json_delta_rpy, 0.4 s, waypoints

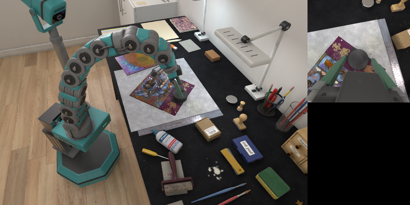R 589 264 828, 37 17 -91, 43 -90 0, 80. Camera 772 -427 1513, -29 60 -75, 90 44 1

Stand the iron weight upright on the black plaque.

{"arm": {"position": {"x": -9.0, "y": -45.6, "z": 36.2}, "rotation": {"roll": 0.2, "pitch": -0.5, "yaw": -5.4}}}
